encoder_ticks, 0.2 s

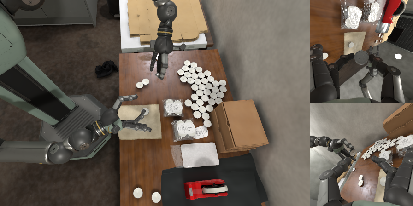R joints 20 1 -36 91 -38 -5 147, 524 245 927, 29 96 1, 76 -22 -61, 50, tips 0 -35 145, 23 102 129, 0 33 147, -23 102 129. L joints -3 108 -24 106 -15 36 -99, 503 412 932, 41 -62 -67, 55 -42 72, 34, tips 0 27 145, 23 -93 136, 0 -24 147, -23 -93 136. Torso joints 675. Camera 713 79 1519, -22 33 -92, 78 63 4
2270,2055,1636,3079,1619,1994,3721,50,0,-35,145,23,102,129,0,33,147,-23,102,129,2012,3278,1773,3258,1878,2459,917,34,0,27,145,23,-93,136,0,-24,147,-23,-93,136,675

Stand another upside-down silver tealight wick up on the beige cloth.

2245,2035,1654,3054,1637,2087,3719,50,0,-34,145,23,102,130,0,33,147,-23,102,130,2048,3237,1779,3282,1877,2459,1017,18,0,24,144,23,-93,136,0,-20,146,-23,-93,136,675
